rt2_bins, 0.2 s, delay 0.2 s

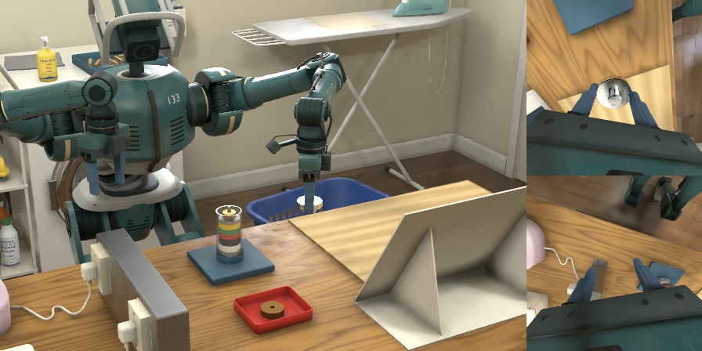R 401 -198 206, 0 -1 -100, -50 87 -1, 66. L 514 234 127, -1 1 -100, -84 54 2, 57. Base. Camera 2027 -637 902, -83 41 -38, 45 89 0

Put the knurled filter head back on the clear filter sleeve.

0 128 128 128 128 128 128 101 126 96 143 127 127 156 145 128 128 128
